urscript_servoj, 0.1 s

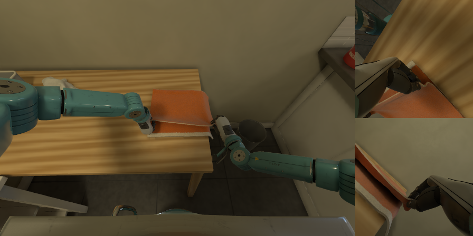R joints 40 39 -91 85 -60 -51 127, 516 -169 56, 65 14 -74, 73 15 67, 0, tips 16 38 125, 22 50 125, 3 46 125. L joints 77 24 -114 80 68 -43 -109, 528 125 58, 77 -11 -63, 64 15 75, 0, tips 14 -38 125, 22 -47 125, 3 -50 125. Torso joints 390. Base. Head 0 54. Camera 115 0 657, 58 0 -81, 0 -100 0
servoj([0.7039, 0.6836, -1.5917, 1.4891, -1.0558, -0.8819, 2.2103]) # right
rq_move(255) # right
set_thumb([0.016, 0.038, 0.125]) # right
set_index([0.022, 0.050, 0.125]) # right
set_middle([0.003, 0.046, 0.125]) # right
servoj([1.3505, 0.4243, -1.9933, 1.4026, 1.1867, -0.7457, -1.8954]) # left
rq_move(255) # left
set_thumb([0.014, -0.038, 0.125]) # left
set_index([0.022, -0.047, 0.125]) # left
set_middle([0.003, -0.050, 0.125]) # left
set_torso([0.390])
set_base([0.000, 0.000, 0.0000])
set_head([0.0002, 0.9492])

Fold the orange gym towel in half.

servoj([0.6862, 0.6736, -1.5947, 1.4716, -1.0796, -0.8909, 2.2275]) # right
set_thumb([0.019, 0.070, 0.111]) # right
set_index([0.019, 0.029, 0.115]) # right
set_middle([0.005, 0.038, 0.120]) # right
servoj([1.3389, 0.4387, -2.0014, 1.4440, 1.1344, -0.7451, -1.8419]) # left
set_thumb([0.018, -0.069, 0.110]) # left
set_index([0.018, -0.028, 0.115]) # left
set_middle([0.005, -0.041, 0.121]) # left
set_base([0.000, 0.000, -0.0001])
